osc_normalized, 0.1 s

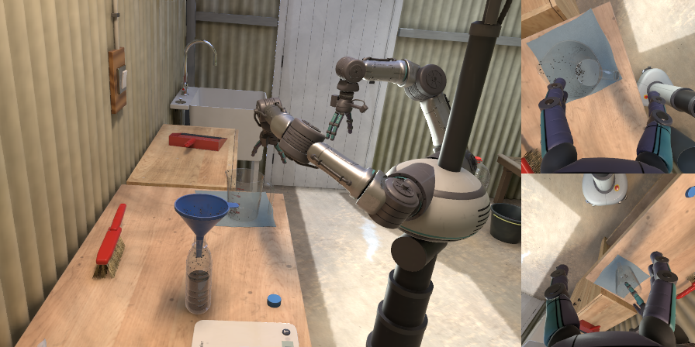R 275 9 348, 0 0 -100, 0 100 0, 83, tips 0 -50 96, 8 49 97, -8 49 97. L 469 72 235, 19 -32 -93, -93 -35 -7, 83, tips 0 50 96, 8 -49 97, -8 -49 97. Camera -319 999 676, 61 -69 -38, -73 -68 8

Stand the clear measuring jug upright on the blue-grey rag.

done
